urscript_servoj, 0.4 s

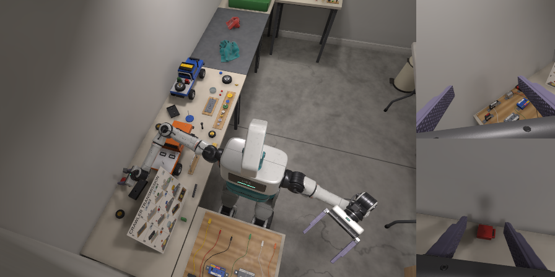R joints 70 103 -94 97 -143 66 102, 289 -799 883, 7 -76 -64, -100 -9 0, 74. L joints 13 76 59 117 -68 87 6, 364 365 1307, 82 -48 -30, -50 -86 1, 128. Torso joints 329. Base. Camera 701 108 2441, -48 -26 -84, -39 92 -7
servoj([1.2151, 1.8026, -1.6343, 1.6855, -2.4945, 1.1453, 1.7746]) # right
rq_move(108) # right
servoj([0.2337, 1.3270, 1.0328, 2.0359, -1.1897, 1.5221, 0.1031]) # left
rq_move(0) # left
set_torso([0.329])
set_base([0.000, 0.000, 0.0000])

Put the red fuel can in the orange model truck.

servoj([1.2620, 1.8021, -1.6851, 1.6837, -2.5035, 1.1619, 1.7926]) # right
set_base([0.000, 0.000, -0.0001])
